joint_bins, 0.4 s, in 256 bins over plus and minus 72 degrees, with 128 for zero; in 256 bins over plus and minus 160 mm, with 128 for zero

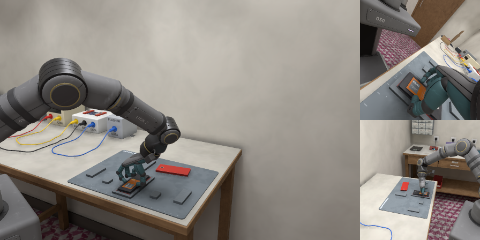R joints 37 52 28 80 5 78 -125, 450 -57 12, -10 -4 -99, -37 93 0, 22, tips 14 15 90, 14 63 91, 5 37 53. Torso joints 477. Base. Camera 31 -692 447, 67 68 -28, 72 -70 2

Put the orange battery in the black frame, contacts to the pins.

131 125 130 132 130 124 124 46 128 132 128 128 124 128 128 127 135 128 128 128 128
